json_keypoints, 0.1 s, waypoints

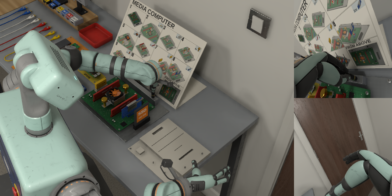R 440 -178 257, 72 60 -34, 67 -74 11, 81, tips 13 -10 103, 18 89 104, 3 90 105. L 537 328 84, 0 0 -100, -53 -85 0, 2, tips 14 -33 104, 17 -50 105, 3 -46 105. Base. Camera -85 -733 1306, 34 61 -72, 88 -48 1
{"right": {"points": [353.6, -249.9, 298.0, 406.5, -140.6, 251.1, 473.7, -214.6, 262.5], "thumb": [12.6, -10.3, 103.3], "index": [17.8, 89.0, 104.3], "middle": [3.4, 89.6, 105.3]}, "left": {"points": [536.6, 327.5, 203.7, 531.0, 318.5, 83.6, 542.8, 337.2, 83.7], "thumb": [13.7, -33.2, 103.7], "index": [17.4, -49.9, 105.2], "middle": [3.4, -46.0, 104.6]}, "base": [0.0, 0.0, 0.000]}

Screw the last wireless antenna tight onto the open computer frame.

{"right": {"points": [353.2, -249.0, 298.2, 406.1, -139.8, 251.3, 473.3, -213.8, 262.8]}, "left": {"points": [535.1, 328.9, 204.0, 526.8, 323.8, 84.0, 543.9, 334.1, 84.0], "thumb": [13.7, -41.7, 100.8], "index": [17.4, -42.3, 102.2], "middle": [3.5, -43.5, 103.6]}}
